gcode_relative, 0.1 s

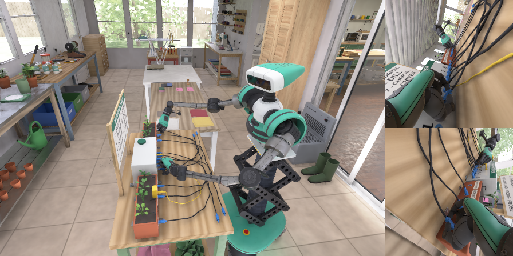R 667 -395 31, 54 -13 -83, -2 99 -17, 3, tips 18 34 106, 19 58 107, 7 45 63, -10 43 55, -22 42 51. L 658 51 30, 59 -34 -73, 1 91 -41, 3, tips 17 -34 106, 19 -58 108, 6 -46 62, -10 -43 56, -22 -42 51. Base. Camera 640 1030 864, -14 -86 -49, -99 14 3

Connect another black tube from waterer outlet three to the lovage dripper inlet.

T1 G91 G1 X1.4 Y0.1 Z0.8 A0.8 B-0.8 C0.3 S0.0
T2 G91 G1 X1.4 Y0.1 Z0.6 A-1.1 B-0.6 C0.2 S0.0
